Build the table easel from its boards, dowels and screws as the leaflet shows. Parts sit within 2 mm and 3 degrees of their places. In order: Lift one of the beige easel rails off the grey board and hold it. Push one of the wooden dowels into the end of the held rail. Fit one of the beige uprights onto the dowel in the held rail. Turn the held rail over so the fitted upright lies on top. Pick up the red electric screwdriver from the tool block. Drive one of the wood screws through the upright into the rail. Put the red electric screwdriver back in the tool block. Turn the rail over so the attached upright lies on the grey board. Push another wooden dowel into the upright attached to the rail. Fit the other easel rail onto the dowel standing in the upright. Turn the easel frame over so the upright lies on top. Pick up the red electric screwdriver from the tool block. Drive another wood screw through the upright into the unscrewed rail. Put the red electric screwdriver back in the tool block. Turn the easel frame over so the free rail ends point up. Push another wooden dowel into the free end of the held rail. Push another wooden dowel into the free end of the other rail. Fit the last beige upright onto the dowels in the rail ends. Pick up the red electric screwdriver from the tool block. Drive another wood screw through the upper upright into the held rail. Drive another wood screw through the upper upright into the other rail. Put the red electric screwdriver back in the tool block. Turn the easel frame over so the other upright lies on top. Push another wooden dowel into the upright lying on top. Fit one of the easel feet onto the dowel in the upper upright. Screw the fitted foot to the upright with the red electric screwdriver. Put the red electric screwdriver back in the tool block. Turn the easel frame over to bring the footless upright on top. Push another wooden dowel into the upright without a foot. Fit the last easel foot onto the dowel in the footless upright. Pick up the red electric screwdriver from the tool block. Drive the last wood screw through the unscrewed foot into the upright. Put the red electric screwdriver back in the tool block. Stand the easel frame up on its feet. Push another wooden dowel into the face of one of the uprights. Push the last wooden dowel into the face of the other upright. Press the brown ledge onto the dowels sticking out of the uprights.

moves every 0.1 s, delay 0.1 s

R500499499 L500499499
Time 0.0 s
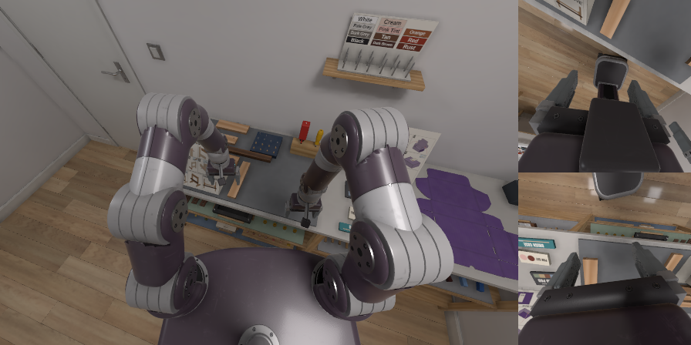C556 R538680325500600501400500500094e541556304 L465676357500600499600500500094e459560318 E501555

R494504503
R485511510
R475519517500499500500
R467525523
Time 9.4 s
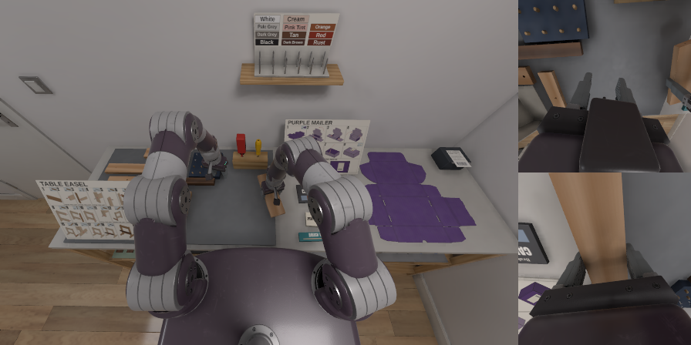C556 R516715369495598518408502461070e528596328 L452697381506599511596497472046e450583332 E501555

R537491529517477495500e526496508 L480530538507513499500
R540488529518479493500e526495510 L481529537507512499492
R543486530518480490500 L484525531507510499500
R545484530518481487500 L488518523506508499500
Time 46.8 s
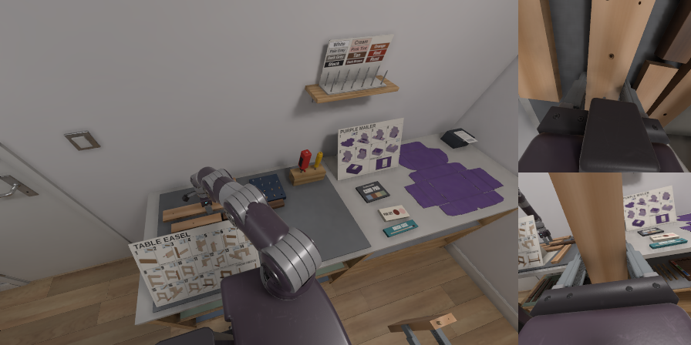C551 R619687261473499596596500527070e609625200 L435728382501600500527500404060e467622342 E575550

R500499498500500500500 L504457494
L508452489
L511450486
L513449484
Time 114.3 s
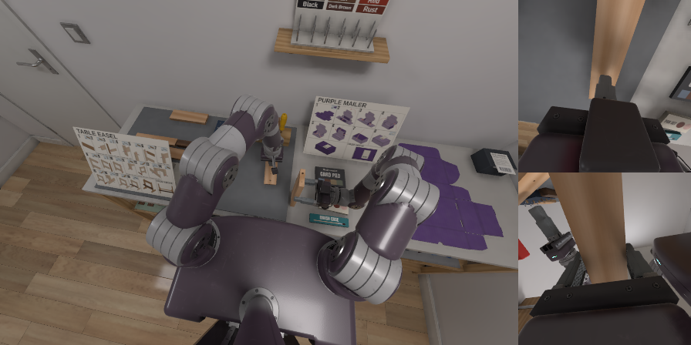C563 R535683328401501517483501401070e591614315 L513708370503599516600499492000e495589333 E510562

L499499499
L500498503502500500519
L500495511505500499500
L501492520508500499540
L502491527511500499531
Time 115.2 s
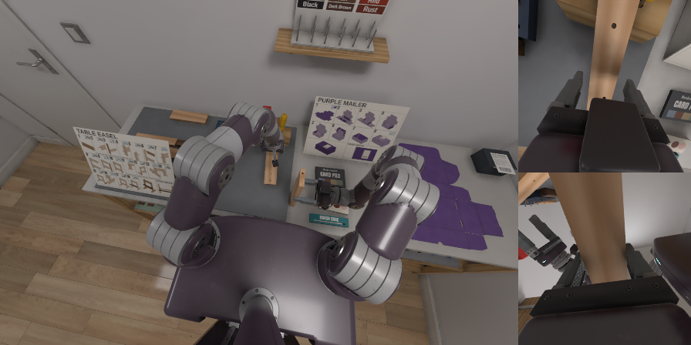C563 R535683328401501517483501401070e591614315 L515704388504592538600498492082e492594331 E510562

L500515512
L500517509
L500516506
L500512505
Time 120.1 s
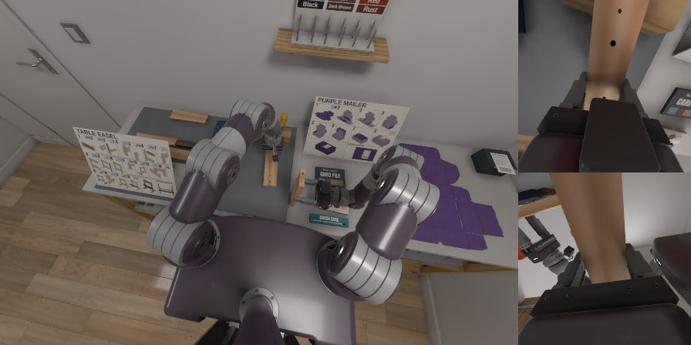C563 R535683327401501517483500401070e591614315 L515709386503598518600498493060e493596338 E510562

hold
hold
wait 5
L498498489
L498498478
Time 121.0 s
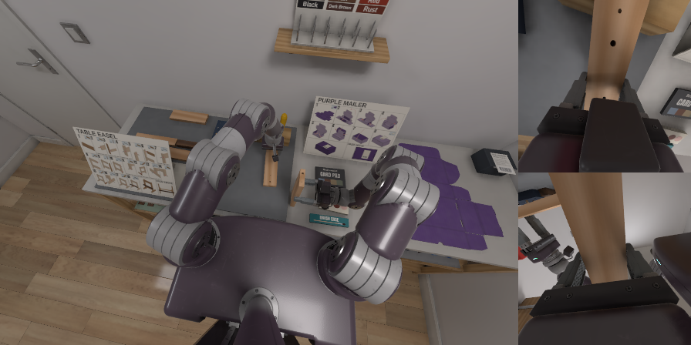C563 R535683327401501517483500401070e591614315 L514709385503598518600498493060e493595337 E510562

L497498469
L497497463500500501500
L495498461
L490498465499504501500
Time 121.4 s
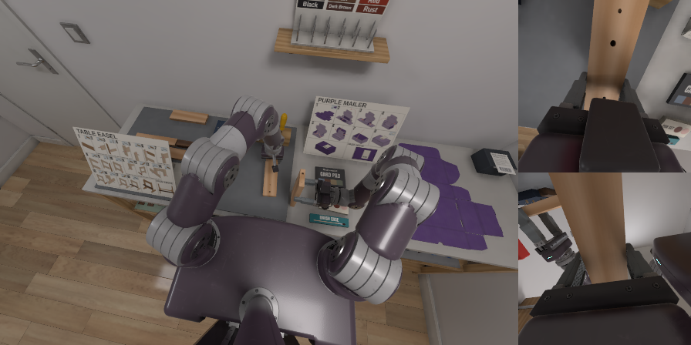C563 R535683327401500517483501401070e591614315 L513708370503598519600499493060e495589332 E510562

L476496477498514501500
L463494491497523502500
L461495498497525502500
L465496500498524502500e478492512
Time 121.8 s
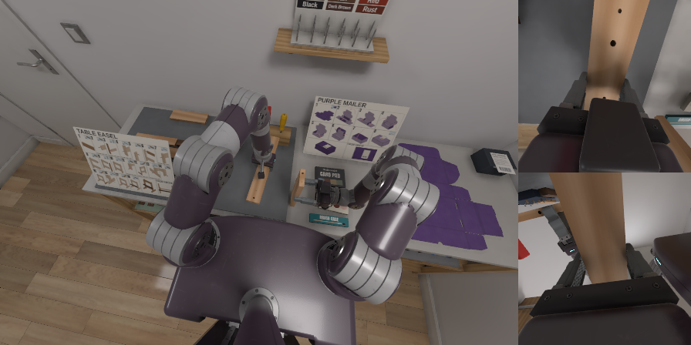C563 R535683328401501517483500401070e591614315 L501706364506599515593500463060e488582337 E510562

L470496501499525502500
L472495501499527500500e463509477
L474495502498527499500
L468490499497534500500e467493507
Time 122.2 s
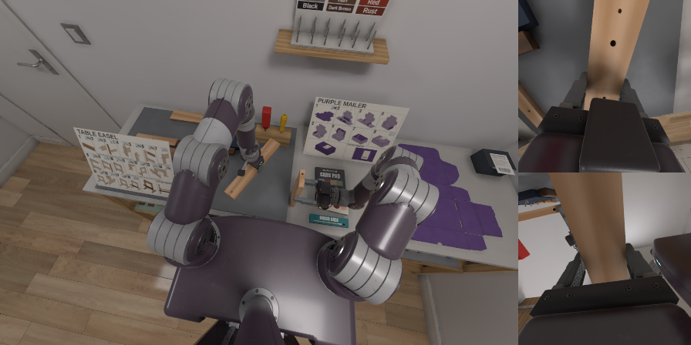C563 R535682327402501517483500402070e591613315 L492706366509599514578502437060e480582340 E510562

L466488497497541501500e467490509
L469496494497543502500e472497508
L478498495499538502500e482499504
L488498497500530501500e490500502
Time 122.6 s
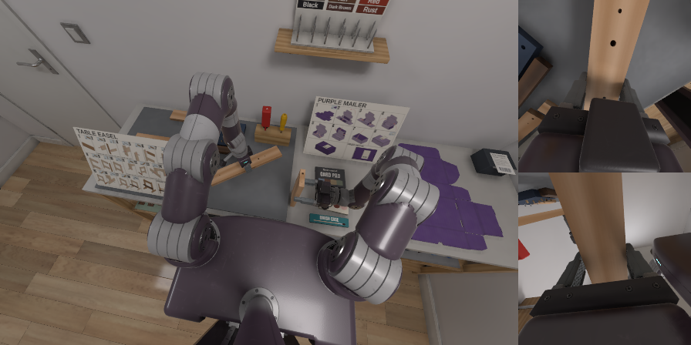C563 R535683327401501517483500401070e592614315 L482705365514599504533500406060e470580342 E510562

L493498497501528500500e493501501
L494498497500528500500e494501502
L497499497500527500500
L500499497500527500500
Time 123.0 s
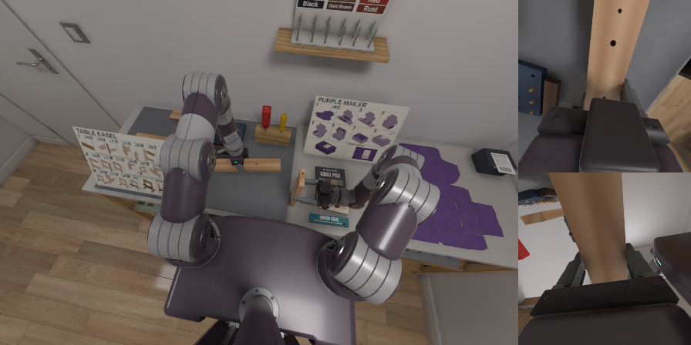C563 R535683328401501517483501401070e591614315 L480704364515599498490500401060e467581343 E510562

L503500496501527500500
L504499496501527500500
L506499495500527500500
L510500495500528500500
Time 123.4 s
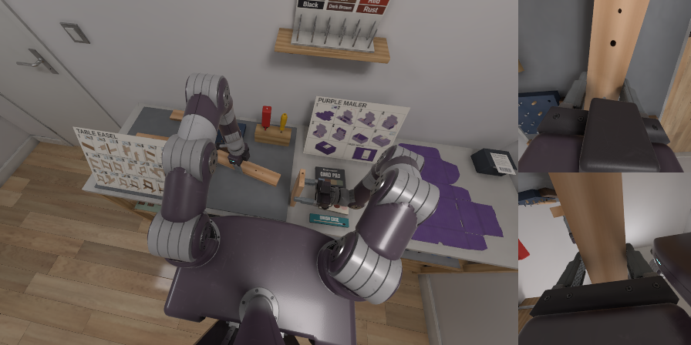C563 R535683327401501517483500401070e591614315 L482705363513599492449500414060e470582343 E510562

L514502493500527500500
L518502491500527500500
L520502491500527500500
L521503492500527500500
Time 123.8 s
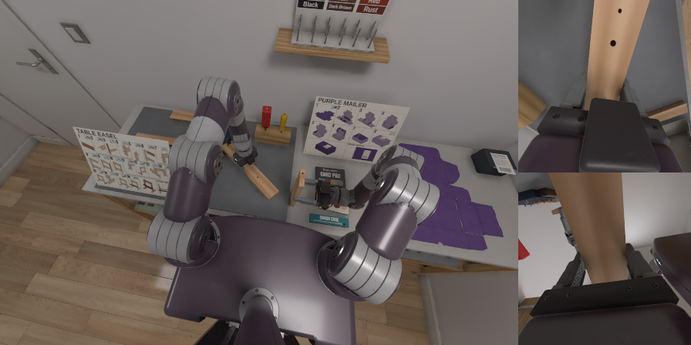C563 R535683327401501517483500401070e591614315 L489706360508599487417500444060e477584342 E510562

L524505491500527500500
L528508490500528499500e523512494
L532511489500528500500
L535513489501527501500e510545449
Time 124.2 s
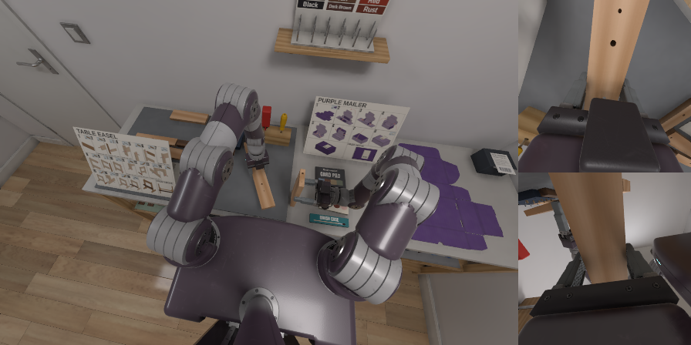C563 R535684327401500517483500401070e591615315 L502712356504599485401501484060e488590341 E510562

L531512490501524501500e506545448
L528507486501524503500e507538450
L521501487502520505500e511527462
L509500494501509508500e507521477
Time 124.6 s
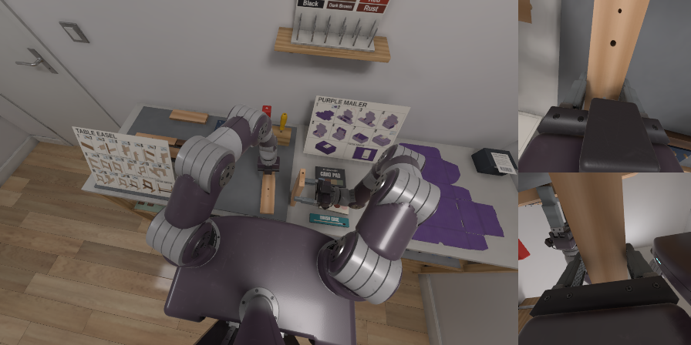C563 R535682328401501517483501401070e591613315 L513715352506599485401508513060e492597331 E510562

L502499501501503509500e504517483
Le503517483
Le504517482
Le504516482
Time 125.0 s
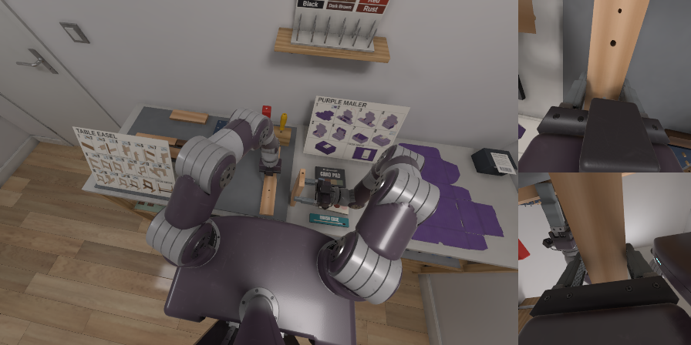C563 R535682327401501517483500401070e591614315 L513715352506599484401508512060e492597331 E510562

hold
Le522485526
Le514495516
Le505501505
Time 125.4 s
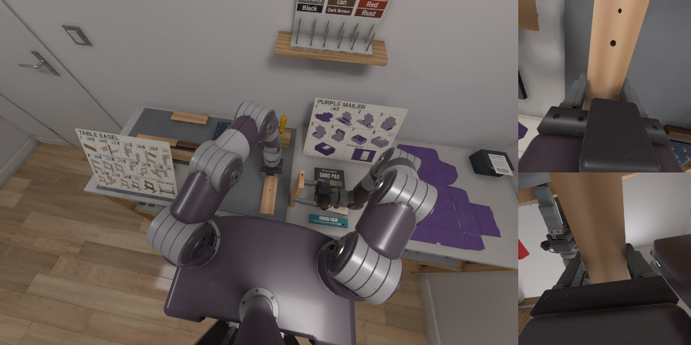C563 R535685328401500517483500401070e591616315 L513718352503599485401505514060e497596337 E510562

Le501499501
Le500500501
Le500500501
Le500500501
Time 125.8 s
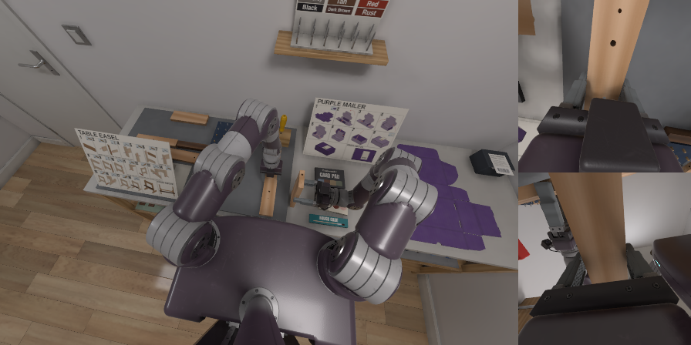C563 R535685328401501517483501401070e591616315 L513718352503599485401506514060e497596338 E510562

Le500500501
Le500500501
Le500500501
Le483533457
L499504500501502508500e485538457
L498512500501503509500e487545457
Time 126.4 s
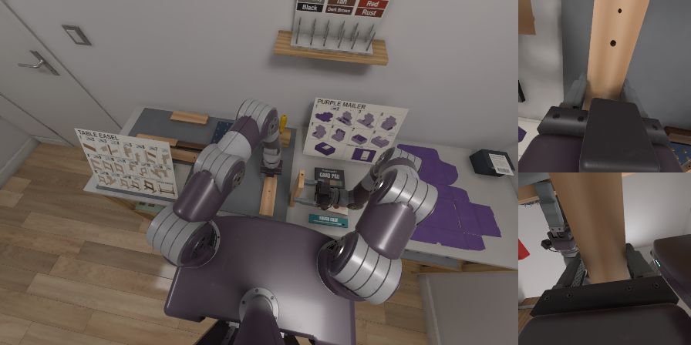C563 R535685327401501517483500401070e591616315 L513718352503599485401506514060e497596337 E510562

L498521499501504511500e490555458
L497532499501505513500e493565458
L497537499501505514500e493570458
L496541499e494574458
L496543499e494576458
L496545499e494578458
L496546499e494579458
Le494579458
Le494579458
Le494579458
Le494579458
Le494579458
Le494579458
Le494579458
Le494579458
L499498499500500500500
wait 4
L499501500500499498500
L499504500500498497500
L499510499500498497500
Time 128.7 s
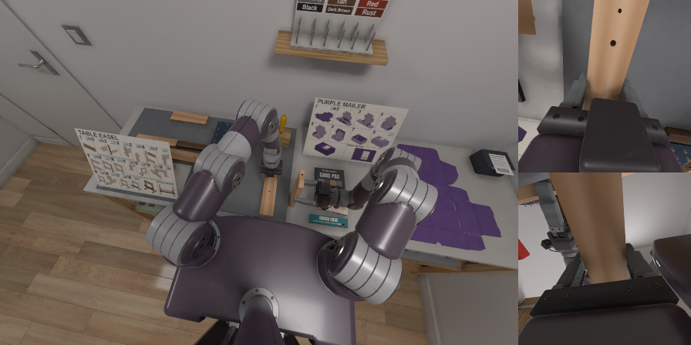C563 R535685328401500517483501401070e591616315 L513718352505599485401507513060e496597338 E510562

L499515499499498497500
L499516500
L499513500
L500508499
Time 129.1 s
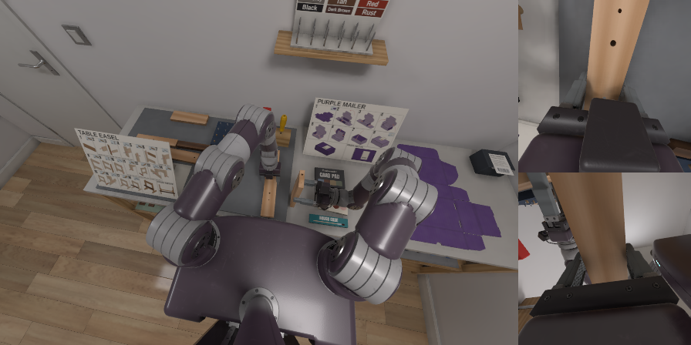C563 R535685327401501517483500401070e591616315 L513725352508598484401510511060e495604339 E510562

L500504499
L499501500
hold
hold
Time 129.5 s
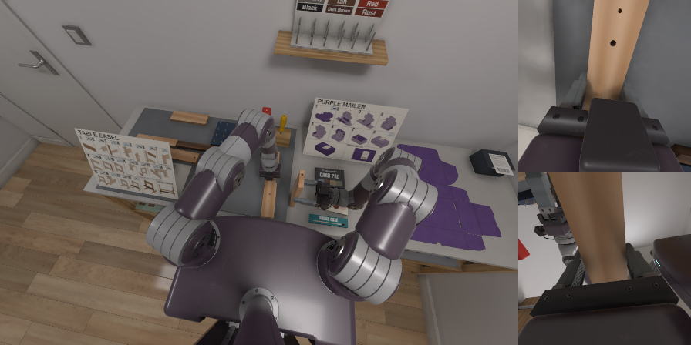C563 R535685328401500517483501401070e591616315 L513728352508598484401510511060e495605339 E510562

L499500499500500500516
hold
hold
L498500498
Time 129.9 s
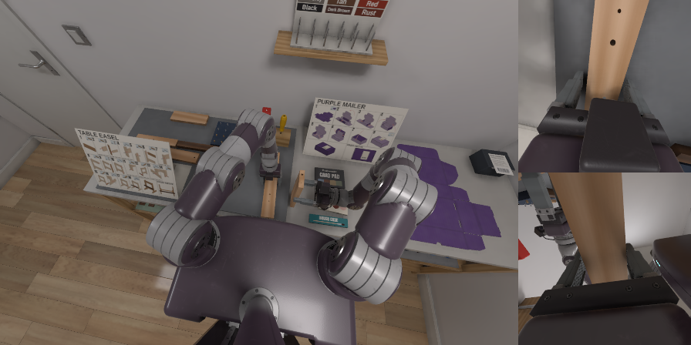C563 R535685328401500517483501401070e591616315 L513727353508598484401510511075e496605339 E510562

L498496498
L498488498
L498480498500497499503
L497476496499493499500
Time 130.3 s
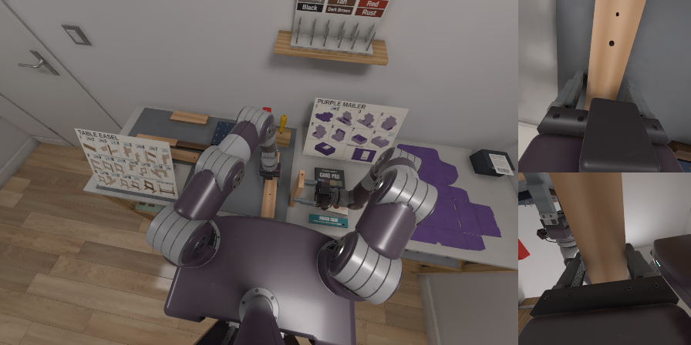C563 R535685327401500517483500401070e591616315 L513723352509598484401511509079e495600339 E510562

L495480494498486499500
L492490491496479499500
L491497489495475498504
L491500489495473498500
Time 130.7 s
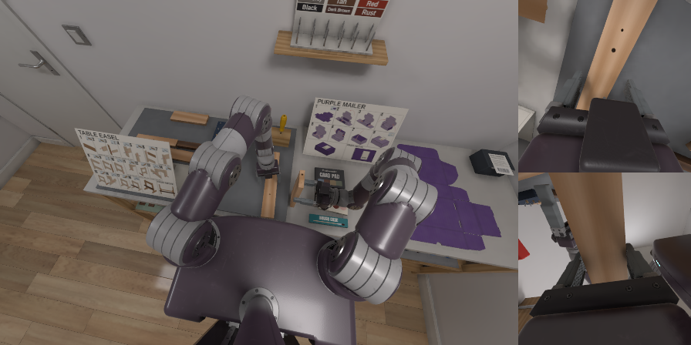C563 R535685328401500517483500401070e591616315 L511718349516597483403512479083e491594340 E510562

L491500490495474498500
L491500489495474498500
L491500489496473499504
L491501489496473499500
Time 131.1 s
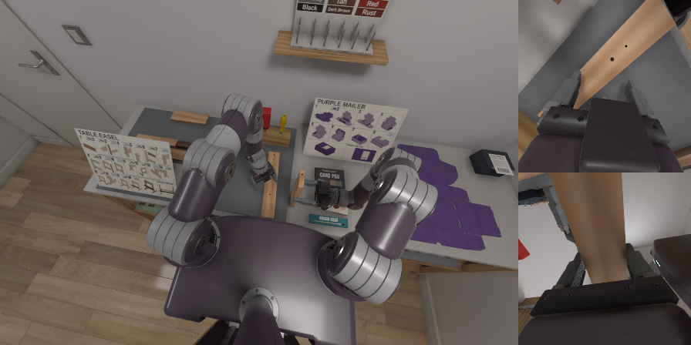C563 R535685328401501517483500401070e591616315 L507718345525596485420511441087e487594340 E510562

R492499500 L491502489495474498500
R480500502500499500500 L491502490495474498500
R468501505500498500500 L491502491496473498504
R458502507500498500500 L491502491496473498500
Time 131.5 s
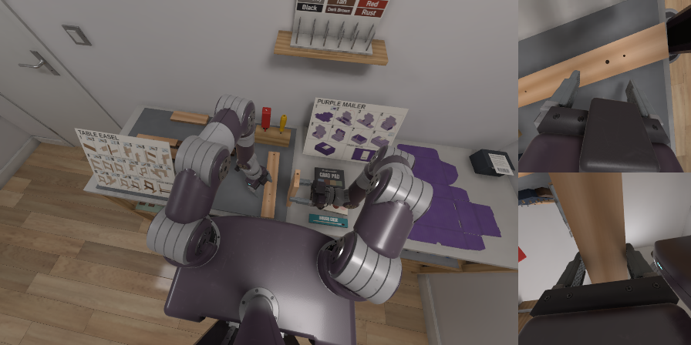C563 R527685329401500516484501401070e584617319 L504719341532594490450508414091e482595340 E510562

R454503506500498500500 L490503490495474498500
R457505505500498500500 L491503490495474498500
R469507504500498500500 L492503491496476499503
R486508501 L494502494497481499500
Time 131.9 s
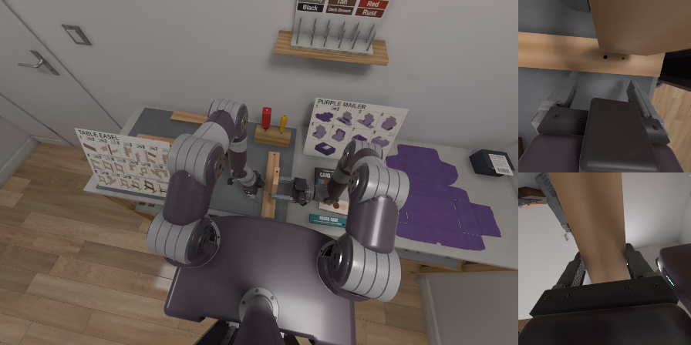C563 R510688332401500512488500401070e568619324 L500721337537593498488502401094e479597338 E510562

R498506500 L497501495498488499500
R501503499 L498500497499494500500
L499500498500497500500
hold
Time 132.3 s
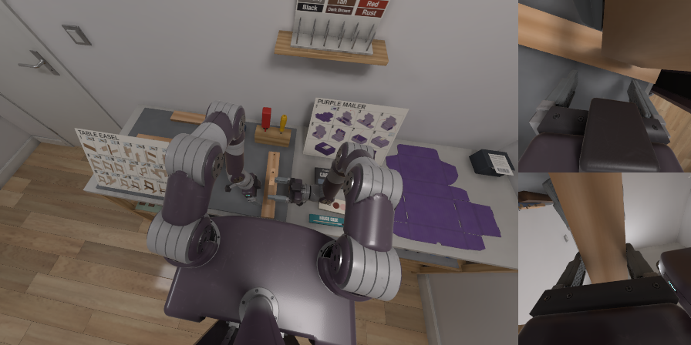C563 R509690332401500512488500401070e567621324 L499721336538593501501500400094e477598338 E510562

R499499499
hold
hold
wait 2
R500499499 L501499499
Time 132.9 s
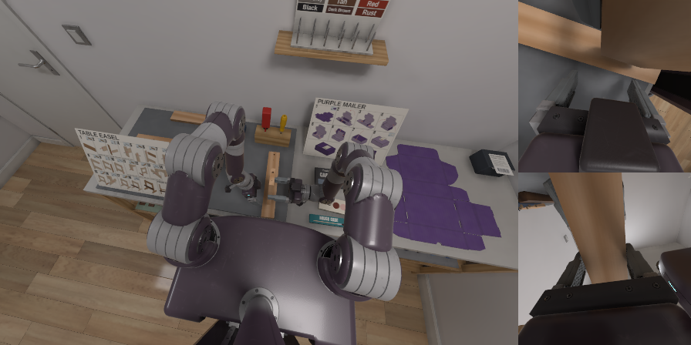C563 R509690332401500512488500401070e567621324 L499721336538593501501500400094e477598338 E510562

hold
hold
hold
R500499499
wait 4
R500500499
R501501501
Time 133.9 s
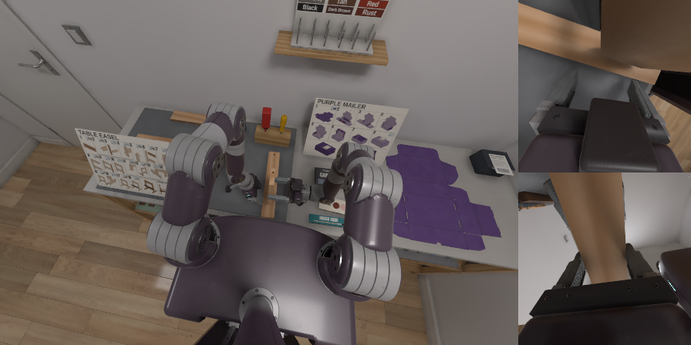C563 R509690332401500512488500401070e567622324 L499721336538593501501501400094e477598338 E510562

R501502503
R501503503
R501503502
R500503502
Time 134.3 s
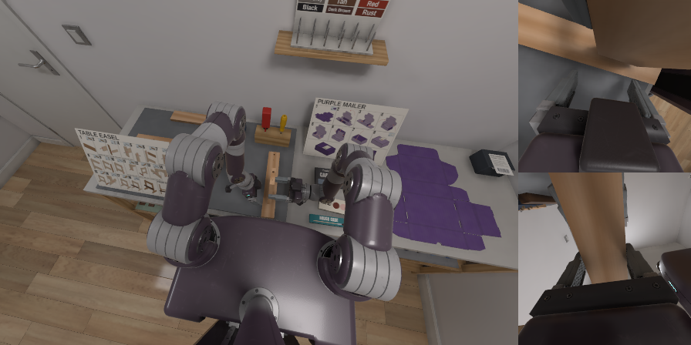C563 R510691333401500512488500401070e567623324 L499721336538593501501501400094e477598338 E510562

R500502500
R500502499
R500502499
R499501499
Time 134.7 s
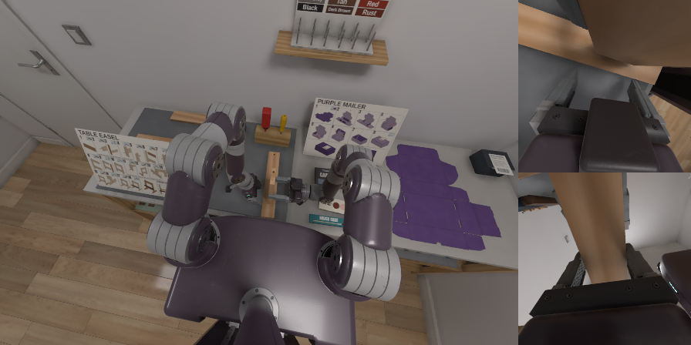C563 R510693334401500512488500401070e567625324 L499721336538593501501501400094e477598338 E510562

R500499499
hold
hold
R499499499
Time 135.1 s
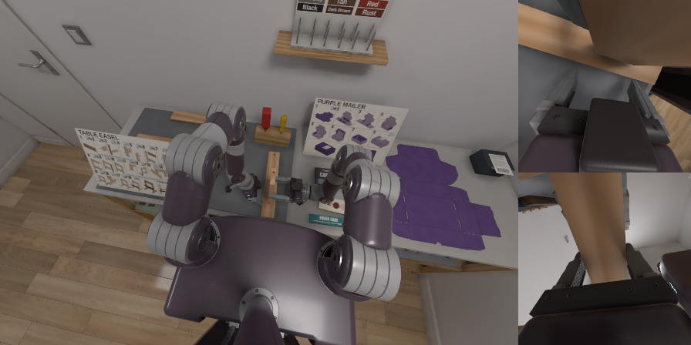C563 R510693334401500512488500401070e568625324 L499721336538593501501501400094e477598338 E510562

hold
hold
hold
hold
hold
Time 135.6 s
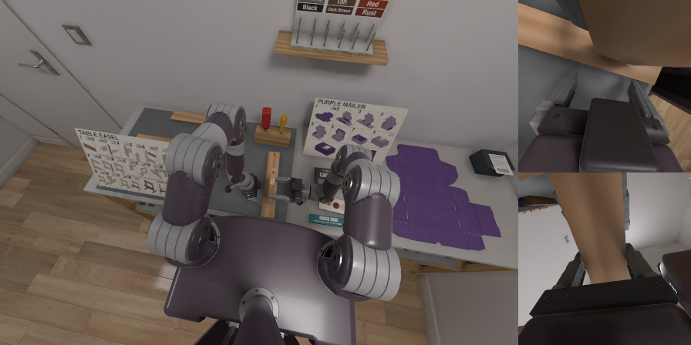C563 R510693334401500512488500401070e567624324 L499721336538593501501501400094e477598338 E510562

hold
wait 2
R499499499
R498499499
R498499500500500500500
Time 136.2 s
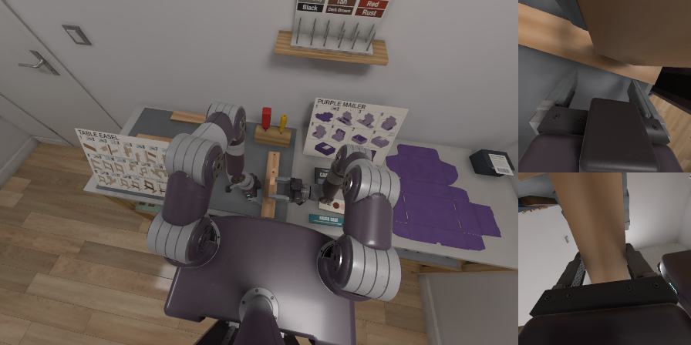C563 R509693334401500512488500401070e567624324 L499721336538593501501501400094e477598338 E510562

hold
R499499499
R499500499
R500501499
